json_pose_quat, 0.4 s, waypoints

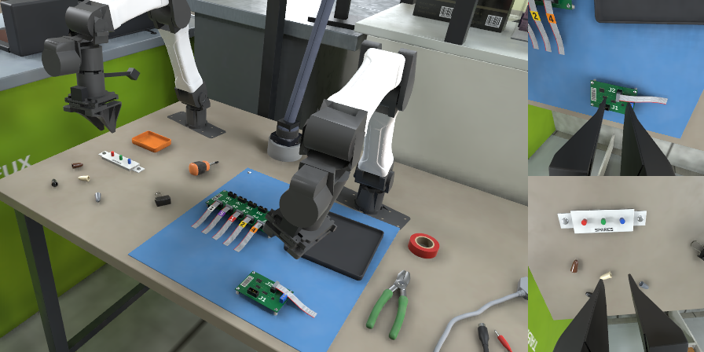R 403 -245 119, 9 9 -99, -31 95 6, 29. L 409 322 105, 7 -26 -96, 0 97 -26, 24. Camera 958 631 622, -69 -50 -52, -63 77 9
{"right": {"position": [0.403, -0.245, 0.119], "rotation": [0.050, -0.158, 0.985, 0.037], "gripper": 0.029}, "left": {"position": [0.409, 0.322, 0.105], "rotation": [0.034, -0.005, 0.991, -0.129], "gripper": 0.024}}

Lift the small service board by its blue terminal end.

{"right": {"position": [0.408, -0.173, 0.119], "rotation": [0.107, -0.348, 0.927, 0.090]}, "left": {"position": [0.427, 0.355, 0.081], "rotation": [0.090, -0.054, 0.940, -0.325]}}
